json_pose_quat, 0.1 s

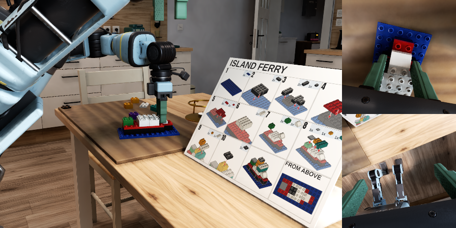R 419 -199 370, 0 0 -100, 0 -100 0, 110. L 532 173 62, 0 -1 -100, -13 -99 1, 40. Base. Camera 190 -823 341, 34 91 -25, 94 -35 0
{"right": {"position": [0.419, -0.199, 0.370], "rotation": [0.000, -1.000, 0.000, 0.000], "gripper": 0.110}, "left": {"position": [0.532, 0.173, 0.062], "rotation": [0.003, 0.998, -0.064, 0.000], "gripper": 0.040}, "base": [0.000, 0.000, 0.000]}

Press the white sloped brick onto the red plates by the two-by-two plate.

{"right": {"position": [0.419, -0.199, 0.371]}, "left": {"rotation": [0.002, 0.998, -0.064, -0.003], "gripper": 0.046}}
